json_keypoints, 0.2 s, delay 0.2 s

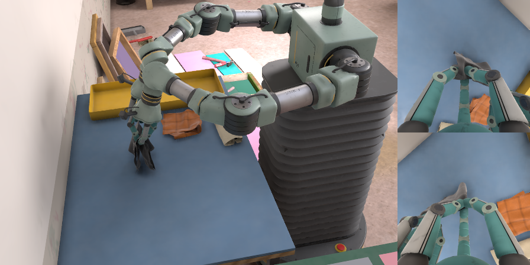R 684 18 158, 34 0 -94, -81 -52 -29, 1, tips 0 -6 146, 7 2 145, -10 6 147. L 684 122 146, 34 0 -94, 83 -48 29, 2, tips 0 10 146, 5 -4 147, -10 -4 146. Base. Camera 619 1151 961, -10 -78 -62, -98 16 -5
{"right": {"points": [643.5, 17.9, 271.2, 692.2, 23.3, 161.2, 675.4, 12.6, 155.2], "thumb": [0.0, -6.1, 146.1], "index": [6.8, 1.6, 145.4], "middle": [-10.2, 6.4, 146.8]}, "left": {"points": [643.6, 121.3, 259.4, 692.7, 116.6, 149.5, 674.9, 127.0, 143.2], "thumb": [0.0, 9.7, 145.8], "index": [4.5, -3.8, 146.7], "middle": [-10.2, -3.7, 146.0]}, "base": [0.0, 0.0, 0.000]}

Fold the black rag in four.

{"right": {"points": [622.1, 19.2, 246.9, 676.1, 26.2, 139.0, 653.7, 11.7, 130.5], "thumb": [0.0, 9.8, 136.9], "index": [-12.6, -7.7, 131.7], "middle": [11.2, -6.2, 132.1]}, "left": {"points": [622.4, 121.9, 227.5, 676.7, 115.2, 119.8, 653.5, 129.0, 111.0], "thumb": [0.0, -5.6, 137.5], "index": [-16.2, 9.2, 130.5], "middle": [10.6, 5.8, 132.5]}, "base": [0.1, 0.0, 0.000]}
